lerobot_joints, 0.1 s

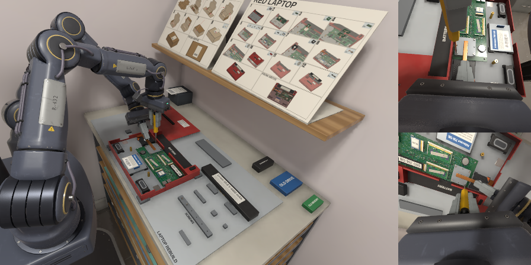R joints -67 63 -59 76 33 73 166, 471 71 138, 0 0 -100, -44 90 0, 16. L joints 11 37 2 106 34 47 -125, 449 113 49, 0 -71 -70, -100 -1 0, 0. Torso joints 458. Base. Camera 134 -632 620, 53 64 -55, 81 -58 10
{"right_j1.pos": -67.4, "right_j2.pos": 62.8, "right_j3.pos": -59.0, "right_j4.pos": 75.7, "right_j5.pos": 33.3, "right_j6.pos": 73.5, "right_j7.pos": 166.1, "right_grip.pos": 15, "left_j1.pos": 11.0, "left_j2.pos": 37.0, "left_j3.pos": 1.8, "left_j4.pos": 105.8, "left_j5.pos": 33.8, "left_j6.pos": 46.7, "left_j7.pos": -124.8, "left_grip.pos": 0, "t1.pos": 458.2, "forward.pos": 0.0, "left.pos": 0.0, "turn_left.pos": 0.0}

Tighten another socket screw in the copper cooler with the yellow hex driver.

{"right_j1.pos": -66.3, "right_j2.pos": 61.0, "right_j3.pos": -56.1, "right_j4.pos": 75.5, "right_j5.pos": 30.2, "right_j6.pos": 73.0, "right_j7.pos": 154.8, "right_grip.pos": 0, "left_j1.pos": 10.9, "left_j2.pos": 37.2, "left_j3.pos": 1.7, "left_j4.pos": 105.8, "left_j5.pos": 33.7, "left_j6.pos": 46.3, "left_j7.pos": -124.7, "left_grip.pos": 0, "t1.pos": 457.9, "forward.pos": 0.0, "left.pos": -0.1, "turn_left.pos": 0.0}
